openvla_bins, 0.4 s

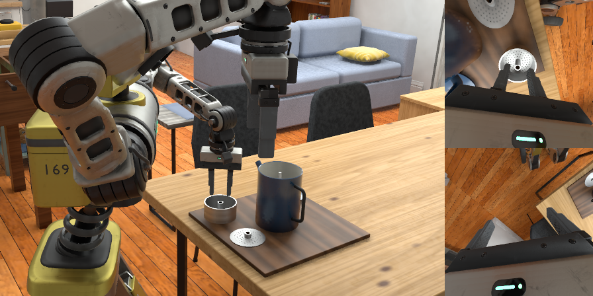R 53 -21 783, -2 93 37, -8 -37 93, 110. L -5 117 1510, -3 93 37, -100 -5 5, 36. Base. Camera 1507, 2 -93 -36

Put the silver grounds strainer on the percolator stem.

128 128 128 128 128 128 255 128 150 145 128 128 128 83 128 128 128
